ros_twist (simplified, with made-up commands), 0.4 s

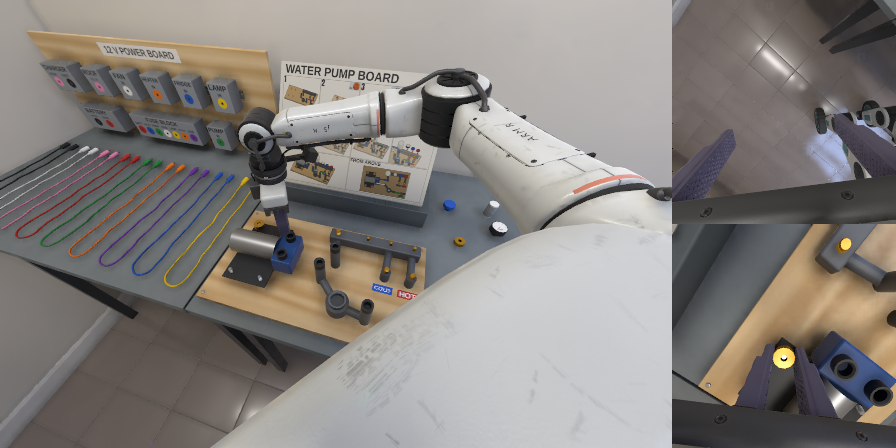R 525 -152 49, 0 0 -100, -93 36 0, 26. L 330 430 270, 0 0 -100, 0 -100 0, 128. Base. Head -34 49. Camera 134 -44 511, 54 -37 -76, -56 -83 0

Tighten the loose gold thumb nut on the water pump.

right_twist: {linear: {x: 0.000, y: 0.000, z: 0.000}, angular: {x: 0.00, y: 0.00, z: -0.07}}
right_gripper: {position: 0.041}
left_twist: {linear: {x: 0.000, y: 0.000, z: 0.000}, angular: {x: 0.00, y: 0.00, z: 0.00}}
left_gripper: {position: 0.128}
cmd_vel: {linear: {x: 0.000, y: 0.000}, angular: {z: 0.000}}
head: {pan: 0.00, tilt: 0.00}
